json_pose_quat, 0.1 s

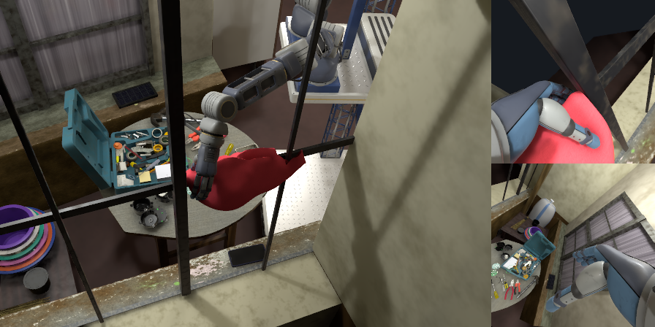R 501 54 1094, 0 0 -100, 100 0 0, 81, tips 13 -10 103, 18 89 104, 3 90 105, -11 90 102. L 659 766 729, 32 6 -95, 6 -100 -4, 81, tips 12 10 103, 18 -85 105, 3 -87 105, -11 -85 102. Camera 642 1551 1801, -9 -62 -78, -100 6 7
{"right": {"position": [0.501, 0.054, 1.094], "rotation": [0.000, -0.707, -0.707, 0.001], "gripper": 0.081, "thumb": [0.013, -0.010, 0.103], "index": [0.018, 0.089, 0.104], "middle": [0.003, 0.090, 0.105], "ring": [-0.011, 0.090, 0.102]}, "left": {"position": [0.659, 0.766, 0.729], "rotation": [0.026, -0.986, -0.024, -0.161], "gripper": 0.081, "thumb": [0.012, 0.010, 0.103], "index": [0.018, -0.085, 0.105], "middle": [0.003, -0.087, 0.105], "ring": [-0.011, -0.085, 0.102]}}

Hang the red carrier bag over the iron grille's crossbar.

{"right": {"position": [0.501, 0.054, 1.093], "rotation": [0.000, -0.707, -0.707, 0.000]}, "left": {"position": [0.658, 0.766, 0.730], "rotation": [0.033, -0.987, -0.027, -0.158], "thumb": [0.012, 0.008, 0.104], "ring": [-0.011, -0.086, 0.102]}}
